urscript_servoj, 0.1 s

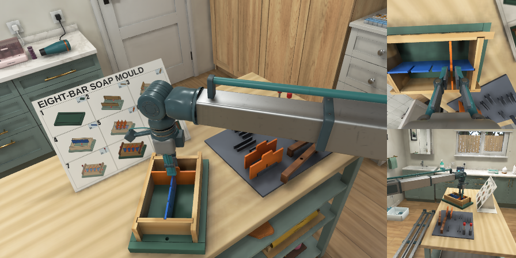R joints 50 92 232 224 0 -92 -15, 638 -704 95, 0 -1 -100, -58 -81 1, 15. Torso joints 618. Base. Camera 810 -191 657, -35 -70 -63, -85 52 -10
servoj([0.8738, 1.6088, 0.232, 0.224, -0.0062, -1.6043, -0.2539])
rq_move(215)
set_torso([0.618])
set_base([0.000, 0.000, 0.0000])

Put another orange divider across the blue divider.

servoj([0.8738, 1.6208, 0.232, 0.225, -0.0063, -1.6161, -0.2540])
